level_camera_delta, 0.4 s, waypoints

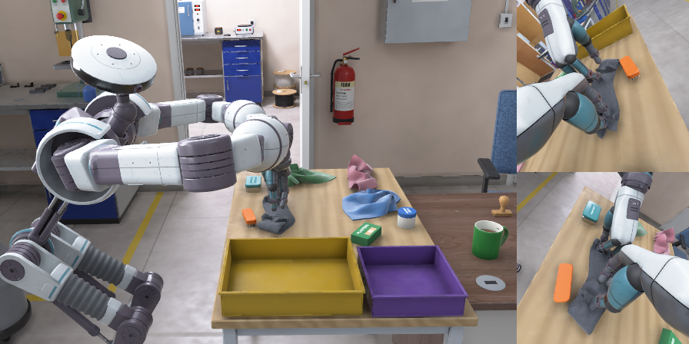R 34 694 1470, -7 96 -27, 26 27 93, 32, tips 21 32 153, 30 84 154, 6 84 154. L 28 735 1608, 0 100 0, -35 0 94, 0, tips 19 -46 153, 32 -61 154, 6 -64 154. Base. Camera 757, -1 37 93, 100 3 0

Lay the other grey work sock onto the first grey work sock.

R497469489506519496519t500491500i500509500m500509500 L499503500500500500500t505471488i496517492m501507496 B500500500
